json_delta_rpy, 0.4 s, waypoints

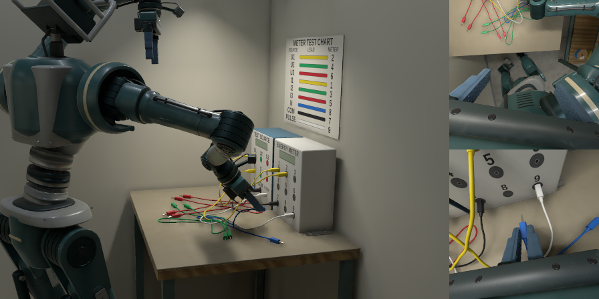R 443 -385 66, 54 -38 -75, -58 -81 0, 11. L 256 -132 507, -8 -12 -99, -76 -63 14, 110. Base. Camera -770 -1243 520, 76 62 -19, 63 -77 1

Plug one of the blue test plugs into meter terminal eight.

{"right": {"position": {"x": 48.5, "y": -10.6, "z": -14.3}, "rotation": {"roll": -0.9, "pitch": -1.6, "yaw": 0.3}, "grip": 0.00}, "left": {"position": {"x": 0.6, "y": 0.1, "z": -0.2}}, "base": {"forward": 0.1, "left": 0.0, "turn_left": 0.0}}
